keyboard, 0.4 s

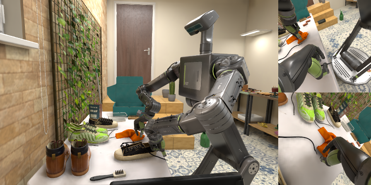R 7 411 1045, -1 100 -2, -68 1 73, 5, tips 15 32 125, 15 61 125, 7 43 74, -10 41 65, -21 39 59. L 135 435 838, 33 94 3, 8 0 -100, 6, tips 17 -31 106, 18 -62 108, 6 -43 74, -10 -40 66, -21 -39 60. Base. Camera 467, 0 13 99, 100 -2 0

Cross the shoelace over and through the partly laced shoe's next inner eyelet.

R> d8 r14 w3 x1 L> x1
